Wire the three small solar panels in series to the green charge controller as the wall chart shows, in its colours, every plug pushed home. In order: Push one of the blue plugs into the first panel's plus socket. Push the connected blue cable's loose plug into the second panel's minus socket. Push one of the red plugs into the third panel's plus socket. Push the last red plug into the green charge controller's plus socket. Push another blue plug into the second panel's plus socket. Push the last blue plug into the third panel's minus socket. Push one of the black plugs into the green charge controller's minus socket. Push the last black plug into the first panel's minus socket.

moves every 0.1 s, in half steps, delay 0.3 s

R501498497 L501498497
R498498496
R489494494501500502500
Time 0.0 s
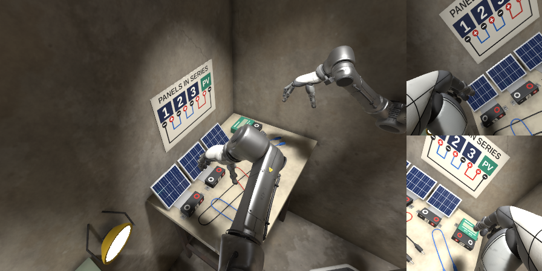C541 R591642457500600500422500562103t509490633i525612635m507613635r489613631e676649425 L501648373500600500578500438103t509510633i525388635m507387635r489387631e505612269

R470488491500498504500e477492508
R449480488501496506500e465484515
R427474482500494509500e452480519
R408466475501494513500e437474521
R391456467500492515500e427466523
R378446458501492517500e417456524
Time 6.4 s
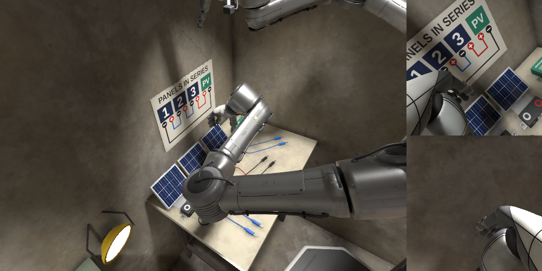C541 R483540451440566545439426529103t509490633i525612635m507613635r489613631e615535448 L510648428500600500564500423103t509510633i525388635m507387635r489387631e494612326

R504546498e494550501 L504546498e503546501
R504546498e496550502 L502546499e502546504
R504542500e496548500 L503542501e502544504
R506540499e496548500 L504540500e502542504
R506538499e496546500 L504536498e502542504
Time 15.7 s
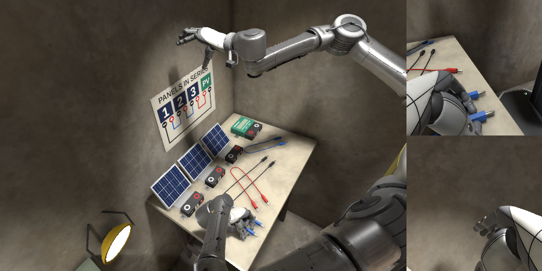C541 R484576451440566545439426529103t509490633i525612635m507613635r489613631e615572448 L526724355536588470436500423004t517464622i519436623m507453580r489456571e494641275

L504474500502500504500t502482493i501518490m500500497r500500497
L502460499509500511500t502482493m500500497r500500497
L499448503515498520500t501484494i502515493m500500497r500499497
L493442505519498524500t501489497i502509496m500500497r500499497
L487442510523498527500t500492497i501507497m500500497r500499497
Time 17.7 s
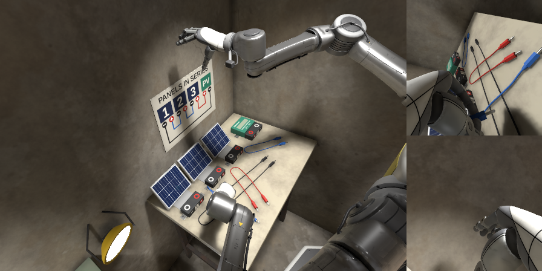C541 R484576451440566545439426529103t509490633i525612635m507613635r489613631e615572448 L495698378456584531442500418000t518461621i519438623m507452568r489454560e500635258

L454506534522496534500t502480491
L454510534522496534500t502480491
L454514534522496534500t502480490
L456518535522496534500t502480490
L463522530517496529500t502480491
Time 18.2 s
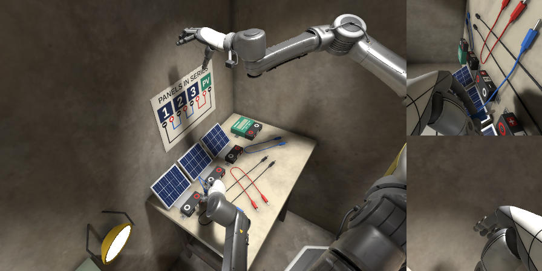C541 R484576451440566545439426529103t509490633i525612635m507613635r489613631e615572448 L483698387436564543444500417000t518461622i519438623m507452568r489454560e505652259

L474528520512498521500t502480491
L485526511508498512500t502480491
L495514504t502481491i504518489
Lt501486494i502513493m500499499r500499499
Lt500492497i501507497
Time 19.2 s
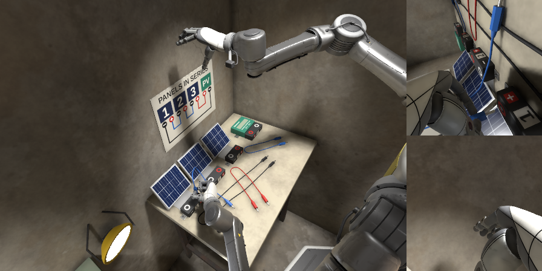C541 R484576451440566545439426529103t509490633i525612635m507613635r489613631e615572448 L472704395422539549447500415001t518462622i519438623m507451567r489453559e518679266

L501512502t500492497r500500501
L504508500t500492497
L504508498t500492497
L503508497t500492497
L503508497t500492496
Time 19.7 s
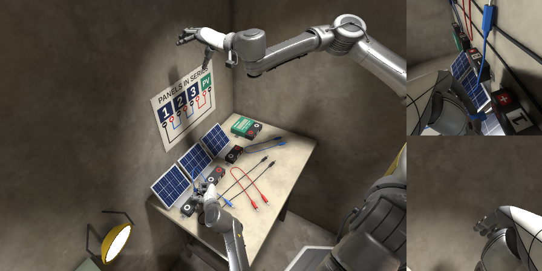C541 R483577451440566545439426529103t509490633i525612635m507613635r489613631e615572448 L471708396422538549447500415001t518462622i519438623m507451567r489453560e520681267

L503506497t501490496i502509496
L504504498t501487495i502511495
Lt501485494i502514493
L502502499499500498500t502482493i503516492
L502502499t502480491i504518490
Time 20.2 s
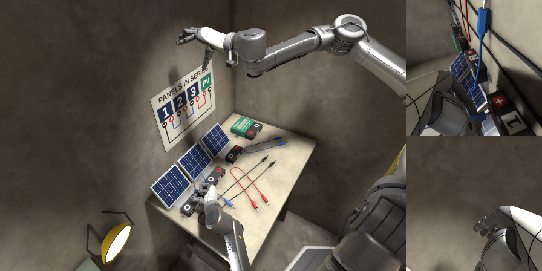C541 R484576451440566545439426529103t509490633i525612635m507613635r489613631e615572448 L472709395422538549447500415001t518462622i519438623m507451567r489453560e521682267

Lt502478490i504520488
Lt503473486i506525484m500501501
L502504499t504466481i507531477
L502508499t505465480i508532476
L504512498t505464479i508532475
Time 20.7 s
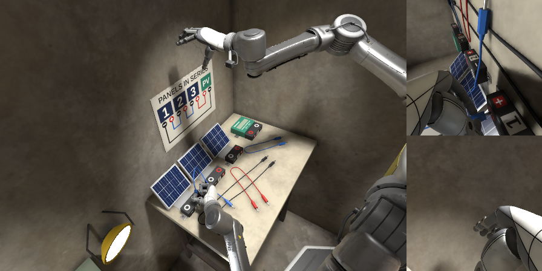C541 R484576451440566545439426529103t509490633i525612635m507613635r489613631e615572448 L472709395422539549447500415001t518461622i519438623m507451567r489453560e521682267

L504514498t504465479i508533475
L505518498t504465479
L504524498t504465479
L504528498t504465479
L504524498t504465478
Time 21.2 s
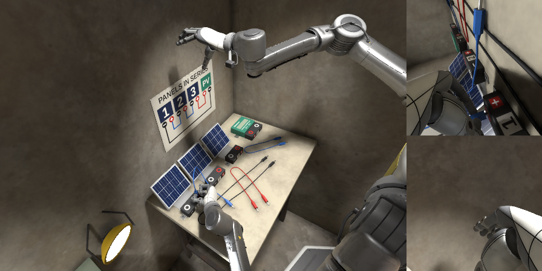C541 R484576451440566545439426529103t509490633i525612635m507613635r489613631e615572448 L471711395422538549447500415000t518460622i519438623m507452568r489453560e522683267

L504524498t505465479i508533474
Lt505465479
L504520498t505465479
L504516498t505465479
Lt505465479
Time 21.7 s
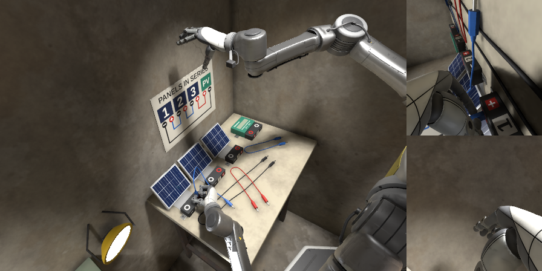C541 R484576451440566545439426528103t509490633i525612635m507613635r489613631e615572448 L472712395422537550446501416000t518460622i519438623m507452568r489453560e523684268

Lt505465479
Lt505465479
Lt505465479
L504514498t503472485i506527482
L504506498t501490496i502510495
L504498498t500501500i500499500
hold
L505496498t500501500i500499500
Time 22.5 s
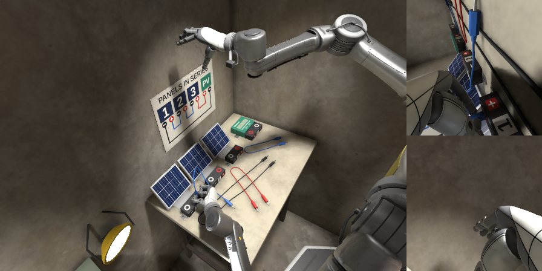C541 R484576451440566545439426529103t509490633i525612635m507613635r489613631e615572448 L472712395422538550447501415000t518460622i519438623m507452568r489453560e523684268

L517488490498502495500t500501500i500499500
L529480483493502490500t500503500i500497500
L534474483487504482500t499506500i499493500m500501503r500502503
L528472485482506473500t499507500i499493500m500501507r500503506
L524470489480508470500m500502508r500503507
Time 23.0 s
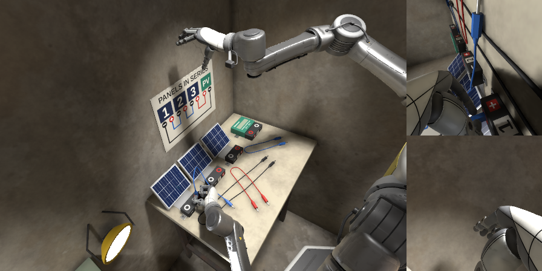C541 R483577451440566545439426529103t509490633i525612635m507613635r489613631e615572448 L473712394423541549446501416002t518462622i519436623m507452568r489453560e522682266

L523470492479508468500m500500507r500501506
L522466495477506468500m500500505r500500505
L519464498477506468500r500500503
L522468499477506468500
L524472500477506468500
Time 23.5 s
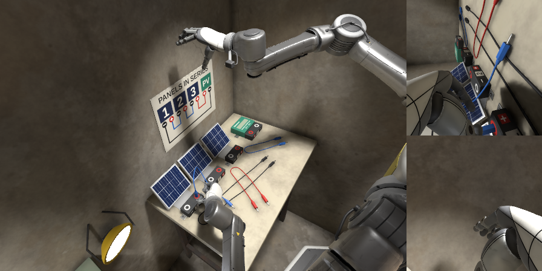C541 R483577451440566545439426529103t509490633i525612635m507613635r489613631e615572448 L480706391437563545442500418012t516470622i518429623m507454577r489456568e505658263

L527482501475508469500
L532490503475508469500
L532498503475506469500m500500501
L532504503475506469500
L533508505474506470500
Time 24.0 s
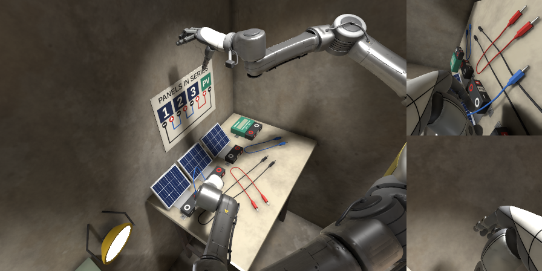C541 R484576451440566545439426529103t509490633i525612635m507613635r489613631e615572448 L487701390462587530437499422013t516470622i518428623m507453579r489456571e491626274

L531512506474506472500
L529514507474506472500
L528514505474506472500
L528516505474506472500
L526520504474506472500
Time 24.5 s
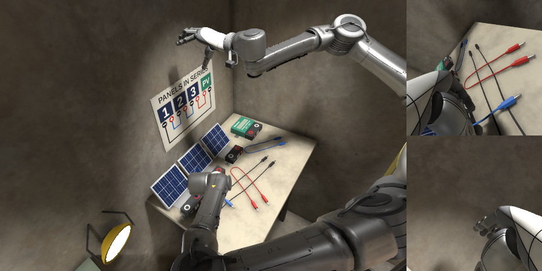C541 R484576451440566545439426529103t509490633i525612635m507613635r489613631e615572448 L495703389485598513434499425013t516470622i518428623m507454580r489456571e488622284

L522524506473506473500
L519526504474506476500
L519524504481504482500
L518522501488502488500
L511512500
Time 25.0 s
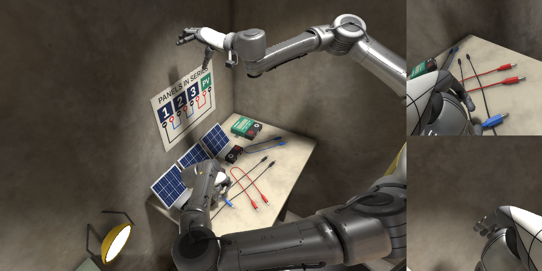C541 R484576451440566545439426529103t509490633i525612635m507613635r489613631e615572448 L503710390512598487429499430013t516470622i518428623m507454580r489456571e487630301

hold
hold
hold
L507516497
L510534493501500502500e502514505
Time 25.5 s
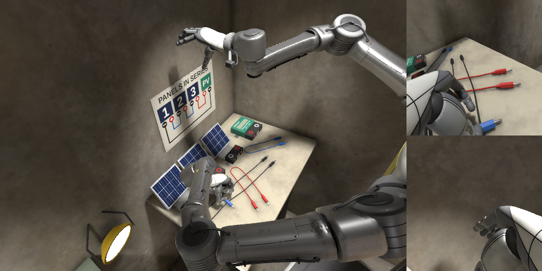C541 R484576451440566545439426529103t509490633i525612635m507613635r489613631e615572448 L506713390519596479428500431013t516470622i518428623m507454580r489456571e487633305

L511536491
L509528491501498502500
L508522492
L507518495
hold
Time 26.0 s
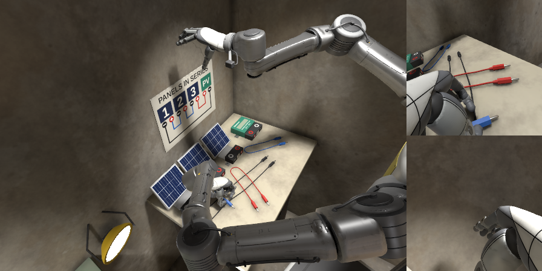C541 R483577451440566545439426529103t509490633i525612635m507613635r489613631e615572448 L507720389518596480428499431013t516470622i518428623m507454580r489456571e488636305

hold
L502498499
hold
Lt500499500i500501500
Lt501495500i501504500
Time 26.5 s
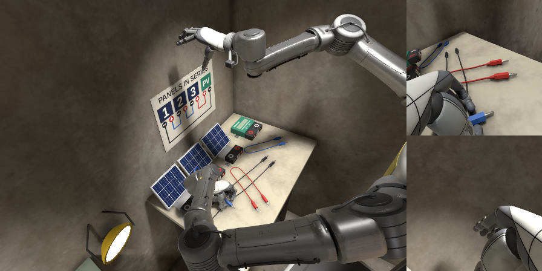C541 R484577451440566545439426529103t509490633i525612635m507613635r489613631e615572448 L508723388518596480428499430013t516470622i518428623m507454580r489456571e488637304

Li501505500
Lt501495500i500505500
Lt501495500i500505500
Lt501495500i500505500
Lt501495500i501505500
Lt500495498i501505498m500499499
Lt500495498m500499498r500500498
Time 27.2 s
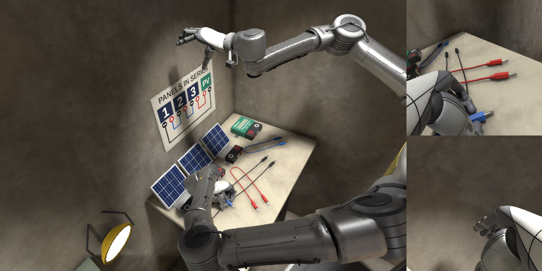C541 R484577451440566545439426529103t509490633i525612635m507613635r489613631e615572448 L508723388518596480428499430003t517464622i518434624m507454580r489456571e488637304

L504490498501500502500t501493498i501507497m500500497
L504480498503500503500r500500498
L502470499509498509500m500500498
L504464500515496515500t501494498r500500499
L504458500520496522500t501492497i501507497m500500499r500499498
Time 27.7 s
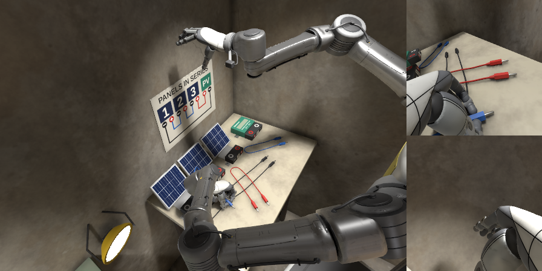C541 R483577451440566545439426529103t509490633i525612635m507613635r489613631e615572448 L508722388518596480428499430000t518461622i519437624m507453578r489456569e488637304

L503456501525494526500t501492497m500500499
L500454504527494527500t501491496i501508496m500500498r500499498
L500456509527494527500t501490496i502509496m500500497r500500498
L496460515526494530500t501489496i502510496m500500497r500500498
L491464519526494530500t501489496i502511495r500500498
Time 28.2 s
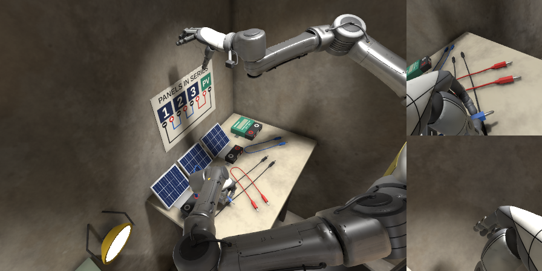C541 R484576451440566545439426529103t509490633i525612635m507613635r489613631e615572448 L507712389501600498431499427000t518461623i519437624m507453576r489455567e487627291

L489470525526494530500t501488495
L489474529526494530500t501487495i502512494
L488480532526494530500t501486494
L484484533525494531500t501485494i502513493
L483488536525494533500t501485494i502514493
